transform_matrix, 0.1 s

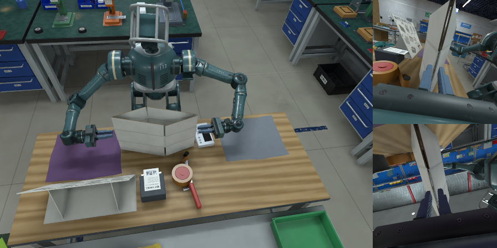R 467 -228 147, -8 100 -1, -100 -8 1, 15. L 466 247 151, 7 -100 -1, -100 -7 1, 15. Base. Camera 1208 51 1167, -61 10 -79, 9 99 5
right matrix: -0.005 -0.996 -0.084 0.467 -0.013 -0.084 0.996 -0.228 -1.000 0.006 -0.013 0.147; gripper: 0.015
left matrix: 0.010 -0.997 0.074 0.466 -0.005 -0.074 -0.997 0.247 1.000 0.010 -0.006 0.151; gripper: 0.015
base: 0.000 0.000 0.000

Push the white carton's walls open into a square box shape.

right matrix: -0.006 -0.996 -0.086 0.468 -0.014 -0.086 0.996 -0.219 -1.000 0.007 -0.013 0.146
left matrix: 0.010 -0.997 0.073 0.467 -0.005 -0.073 -0.997 0.240 1.000 0.010 -0.006 0.150
